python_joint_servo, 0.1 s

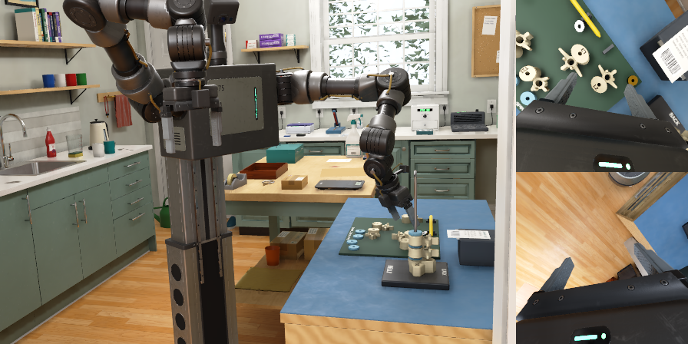R joints -32 139 34 104 -70 36 138, 481 -413 430, 0 0 -100, 0 100 0, 110. L joints 91 26 -128 103 -76 -21 61, 501 343 100, 16 43 -89, 94 -34 0, 87. Torso joints 915. Base. Camera 1450 -1097 577, -74 65 -18, 67 74 -5
right.servo_j([-0.557, 2.418, 0.596, 1.819, -1.225, 0.626, 2.414])
right.gripper.move(0.110)
left.servo_j([1.595, 0.445, -2.242, 1.800, -1.328, -0.375, 1.067])
left.gripper.move(0.087)
torso.move(0.915)
base.move(0.000, 0.000, 0.000)

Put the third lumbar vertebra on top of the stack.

right.servo_j([-0.560, 2.418, 0.599, 1.822, -1.223, 0.624, 2.420])
left.servo_j([1.570, 0.381, -2.320, 1.657, -1.365, -0.176, 1.385])
torso.move(0.916)
